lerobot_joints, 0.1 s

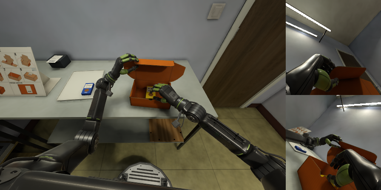R joints 28 41 -48 116 39 -11 10, 478 -13 927, 49 62 -61, 38 48 79, 22, tips 14 27 125, 21 64 125, 4 64 125, -12 65 121, -27 67 109. L joints 30 9 -1 78 130 -58 -86, 575 91 1049, 43 -90 -2, -6 0 -100, 20, tips 14 -31 124, 22 -66 125, 3 -66 126, -12 -67 123, -28 -64 110. Torso joints 381. Base. Head 6 49. Camera 100 8 1348, 66 7 -75, 10 -99 0
{"right_j1.pos": 27.7, "right_j2.pos": 41.3, "right_j3.pos": -48.0, "right_j4.pos": 115.7, "right_j5.pos": 38.9, "right_j6.pos": -11.2, "right_j7.pos": 9.6, "right_grip.pos": 23, "right_thumb_x.pos": 14.3, "right_thumb_y.pos": 26.6, "right_thumb_z.pos": 125.0, "right_index_x.pos": 20.9, "right_index_y.pos": 64.1, "right_index_z.pos": 125.1, "right_middle_x.pos": 3.8, "right_middle_y.pos": 64.1, "right_middle_z.pos": 125.0, "right_ring_x.pos": -12.4, "right_ring_y.pos": 64.9, "right_ring_z.pos": 121.3, "right_little_x.pos": -27.4, "right_little_y.pos": 67.0, "right_little_z.pos": 109.4, "left_j1.pos": 29.8, "left_j2.pos": 8.9, "left_j3.pos": -1.4, "left_j4.pos": 78.4, "left_j5.pos": 130.1, "left_j6.pos": -57.6, "left_j7.pos": -86.4, "left_grip.pos": 21, "left_thumb_x.pos": 13.5, "left_thumb_y.pos": -31.1, "left_thumb_z.pos": 124.1, "left_index_x.pos": 22.3, "left_index_y.pos": -65.9, "left_index_z.pos": 125.1, "left_middle_x.pos": 3.2, "left_middle_y.pos": -65.9, "left_middle_z.pos": 125.6, "left_ring_x.pos": -12.4, "left_ring_y.pos": -67.4, "left_ring_z.pos": 123.2, "left_little_x.pos": -27.8, "left_little_y.pos": -63.7, "left_little_z.pos": 109.7, "t1.pos": 381.5, "forward.pos": 0.0, "left.pos": 0.0, "turn_left.pos": 0.0, "pan.pos": 5.8, "tilt.pos": 48.6}

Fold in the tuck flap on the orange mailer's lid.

{"right_j1.pos": 28.8, "right_j2.pos": 42.3, "right_j3.pos": -46.0, "right_j4.pos": 118.5, "right_j5.pos": 39.6, "right_j6.pos": -15.8, "right_j7.pos": 11.3, "right_grip.pos": 24, "right_thumb_x.pos": 14.3, "right_thumb_y.pos": 27.6, "right_thumb_z.pos": 125.0, "right_index_x.pos": 20.8, "right_index_y.pos": 64.1, "right_index_z.pos": 125.1, "right_middle_x.pos": 3.7, "right_middle_y.pos": 64.5, "right_middle_z.pos": 125.0, "right_ring_x.pos": -12.4, "right_ring_y.pos": 64.9, "right_ring_z.pos": 121.4, "right_little_x.pos": -27.3, "right_little_y.pos": 66.9, "right_little_z.pos": 109.4, "left_j1.pos": 28.3, "left_j2.pos": 13.0, "left_j3.pos": -4.9, "left_j4.pos": 86.1, "left_j5.pos": 126.1, "left_j6.pos": -47.0, "left_j7.pos": -72.2, "left_grip.pos": 36, "left_thumb_x.pos": 15.0, "left_thumb_y.pos": -23.9, "left_thumb_z.pos": 123.9, "left_index_x.pos": 20.3, "left_index_y.pos": -77.9, "left_index_z.pos": 124.1, "left_middle_x.pos": 4.0, "left_middle_y.pos": -69.7, "left_middle_z.pos": 125.3, "left_ring_x.pos": -12.4, "left_ring_y.pos": -70.5, "left_ring_z.pos": 122.1, "left_little_x.pos": -27.8, "left_little_y.pos": -71.7, "left_little_z.pos": 108.7, "t1.pos": 381.6, "forward.pos": -0.1, "left.pos": -0.1, "turn_left.pos": 0.0, "pan.pos": 5.8, "tilt.pos": 48.6}
